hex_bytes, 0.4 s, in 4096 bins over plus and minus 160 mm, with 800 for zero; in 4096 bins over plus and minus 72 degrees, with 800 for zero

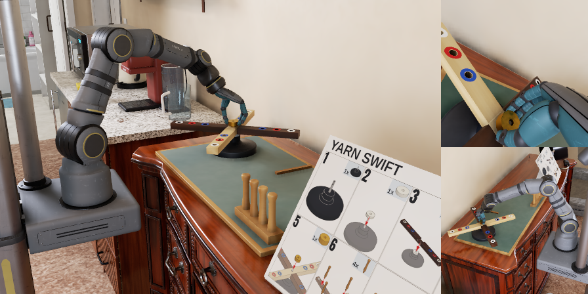R 34 455 1545, -1 100 1, 99 1 -11, 25, tips 13 19 105, 19 56 106, 3 57 105. Base. Camera 565, -1 33 94, 100 2 0

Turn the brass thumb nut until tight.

7FC8077FD7F3805CEADEE800800800800800800800800800800800800
